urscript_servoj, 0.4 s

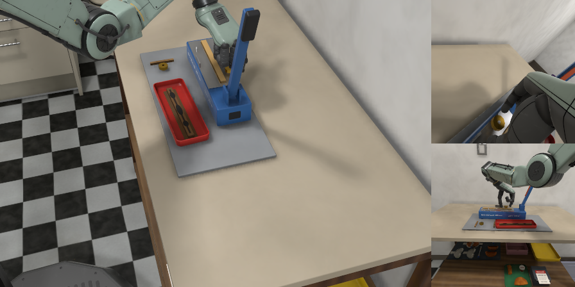R joints -37 35 63 -38 -108 100, 625 244 96, 1 -3 -100, 31 -95 3, 31, tips 21 20 149, 20 88 150, 8 52 88, -13 48 79. Torso joints 711. Camera 263 -754 838, 22 69 -69, 95 -31 -1
servoj([-0.6389, 0.6045, 1.1025, -0.6691, -1.8766, 1.7395])
rq_move(186)
set_thumb([0.021, 0.020, 0.149])
set_index([0.020, 0.088, 0.150])
set_middle([0.008, 0.052, 0.088])
set_ring([-0.013, 0.048, 0.079])
set_torso([0.711])

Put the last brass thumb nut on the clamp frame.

servoj([-0.6966, 0.5359, 1.2993, -0.6944, -1.8946, 1.5446])
rq_move(193)
set_thumb([0.020, 0.024, 0.149])
set_index([0.019, 0.088, 0.149])
set_middle([0.007, 0.052, 0.089])
set_ring([-0.013, 0.049, 0.079])
